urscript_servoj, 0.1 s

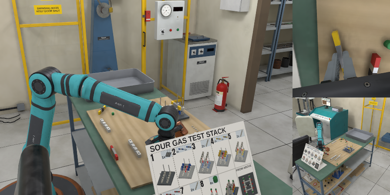R joints -7 11 93 0 75 -60, 759 90 35, 0 0 -100, -92 39 0, 9. Base. Camera 1065 -829 758, -37 84 -39, 92 40 1
servoj([-0.1276, 0.1914, 1.6318, 0.0021, 1.3127, -1.0398])
rq_move(233)
set_base([0.000, 0.000, 0.0000])

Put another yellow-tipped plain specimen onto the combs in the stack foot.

servoj([-0.1281, 0.1912, 1.6289, 0.0020, 1.3167, -1.0391])
rq_move(254)
